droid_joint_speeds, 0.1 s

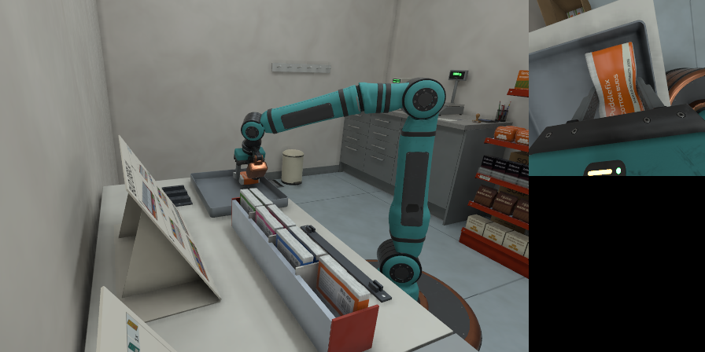R joints 57 -2 110 -18 62 -116, 339 -541 34, -13 -31 -94, -92 39 0, 64. Base. Camera 1144 365 455, -67 -67 -33, -72 70 3

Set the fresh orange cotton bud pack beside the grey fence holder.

[0.00, -0.02, -0.11, 0.02, 0.12, -0.04, 0.42, 0.000, 0.000, 0.00]
